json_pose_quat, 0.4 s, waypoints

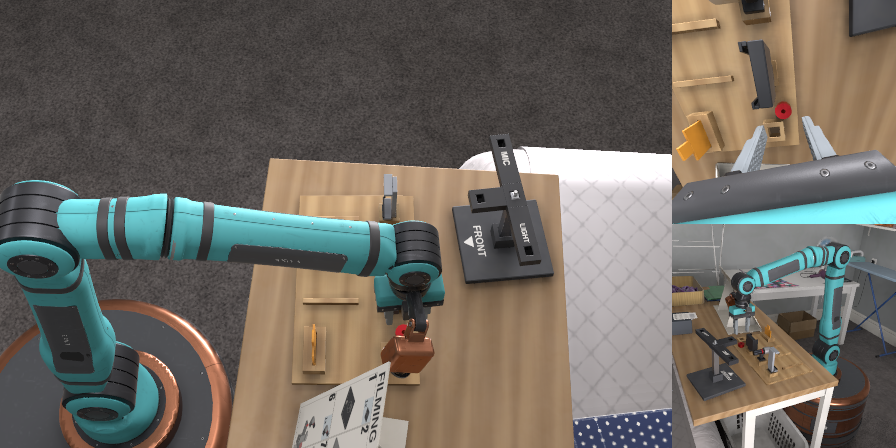R 661 -46 99, 0 0 -100, 100 0 0, 50. Camera 502 -669 1482, 4 51 -86, 99 -11 -2
{"arm": {"position": [0.661, -0.046, 0.099], "rotation": [0.002, 0.707, 0.707, 0.001], "gripper": 0.050}}

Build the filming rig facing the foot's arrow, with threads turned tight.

{"arm": {"position": [0.660, -0.045, 0.024], "rotation": [-0.001, 0.712, 0.702, -0.002]}}
